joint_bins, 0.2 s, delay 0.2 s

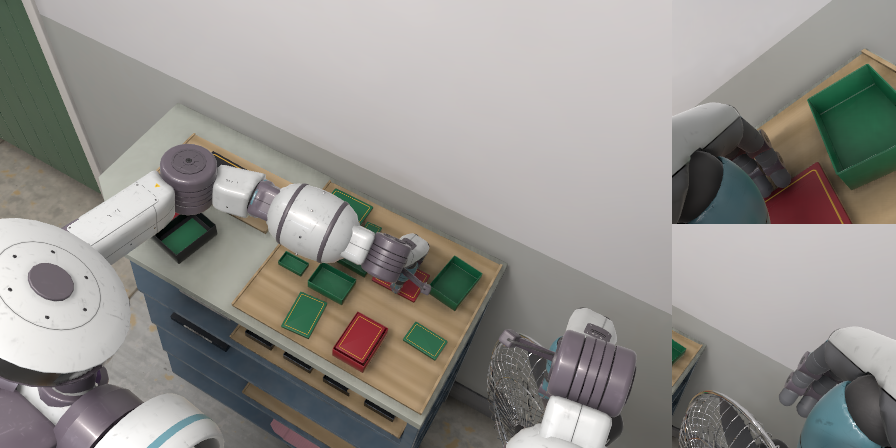R joints 46 95 18 103 94 -88 14, 564 -591 1318, 0 0 -100, 100 0 0, 76, tips 22 10 153, 30 107 155, 6 106 155. L joints 110 4 -94 82 45 -84 87, 794 -207 894, 0 5 -100, -99 -11 -1, 63, tips 21 -17 153, 30 -99 154, 6 -101 155. Torso joints 430. Base. Camera 6 -549 2267, 47 33 -81, 61 -79 3

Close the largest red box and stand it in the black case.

129 127 128 128 128 127 128 163 128 128 128 128 128 128 128 128 128 129 128 129 129 129 126 127 101 128 128 128 128 128 128 128 128 128 128 128 128 128
